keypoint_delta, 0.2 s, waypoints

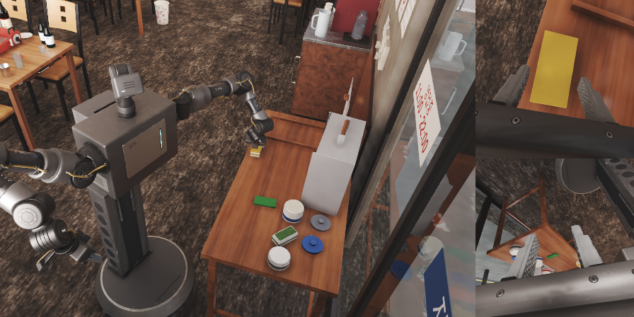R -380 1021 685, 25 90 37, -82 0 57, 46. L 199 1344 1660, 12 80 59, 98 1 -21, 67. Base. Camera 1411, 4 66 75, 100 -7 0

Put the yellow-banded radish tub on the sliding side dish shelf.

R500500500 L495514475505477526505477525 B500500500
